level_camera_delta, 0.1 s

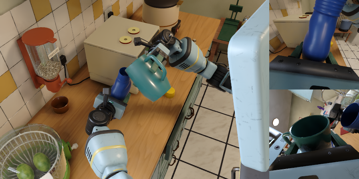R 29 553 615, -37 3 -93, -52 82 24, 94. L -64 712 696, 31 23 92, 90 24 -37, 64. Camera 1784, 0 71 71, 100 1 0

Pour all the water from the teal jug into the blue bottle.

R498497502498500498496 L500500500500500500498
